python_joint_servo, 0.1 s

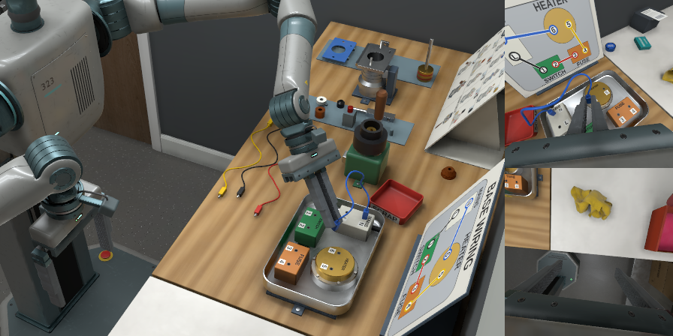R joints 110 69 -86 125 -70 104 -120, 438 -365 262, 0 0 -100, 0 -100 0, 128. L joints 99 32 -109 103 60 -48 64, 742 76 119, 57 -29 -77, -40 -91 5, 11. Torso joints 705. Base. Camera 1068 -911 1245, -34 64 -69, 89 46 0
right.servo_j([1.927, 1.199, -1.493, 2.188, -1.221, 1.823, -2.102])
right.gripper.move(0.128)
left.servo_j([1.732, 0.565, -1.910, 1.805, 1.039, -0.845, 1.117])
left.gripper.move(0.011)
torso.move(0.705)
base.move(0.000, 0.000, 0.000)

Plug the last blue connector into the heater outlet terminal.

right.servo_j([1.926, 1.199, -1.494, 2.189, -1.222, 1.822, -2.102])
left.servo_j([1.614, 0.574, -1.879, 1.827, 0.682, -0.791, 1.256])
left.gripper.move(0.000)
